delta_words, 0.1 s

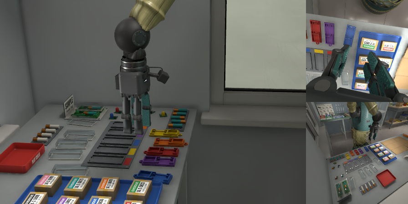R -59 469 1100, 0 100 0, -33 0 -94, 45. Base. Camera 655, -1 35 94, 100 4 0

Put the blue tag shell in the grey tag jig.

R right 10 down 48 away 18 ccw 1 close 1 B500500500
